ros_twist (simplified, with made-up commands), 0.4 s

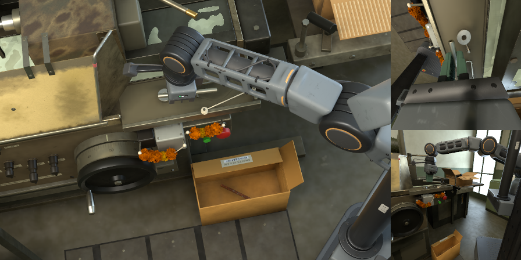R -14 648 934, -6 14 -99, 72 69 5, 9. Camera -461 198 2188, 29 27 -92, 57 -82 -6

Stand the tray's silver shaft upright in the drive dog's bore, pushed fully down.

twist: {linear: {x: -0.021, y: 0.054, z: 0.053}, angular: {x: 0.51, y: 0.44, z: -0.14}}
gripper: {position: 0.000}
